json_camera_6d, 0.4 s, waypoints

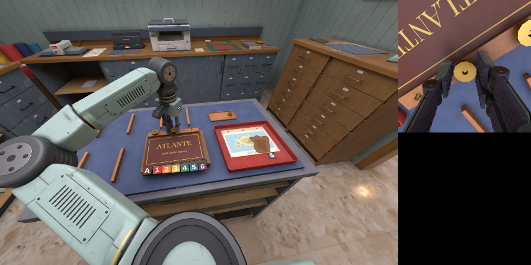R -113 -16 582, 0 71 70, -91 -30 30, 28. Base. Camera 1350, 0 -71 -71
{"arm": {"position": [-0.113, -0.016, 0.582], "rotation": [-0.421, 0.635, -0.647, -0.907, -0.297, 0.298], "gripper": 0.028}, "base": [0.000, 0.000, 0.000]}

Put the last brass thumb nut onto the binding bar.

{"arm": {"position": [-0.113, -0.020, 0.579], "rotation": [-0.430, 0.634, -0.643, -0.903, -0.304, 0.304], "gripper": 0.036}, "base": [0.000, 0.000, 0.000]}
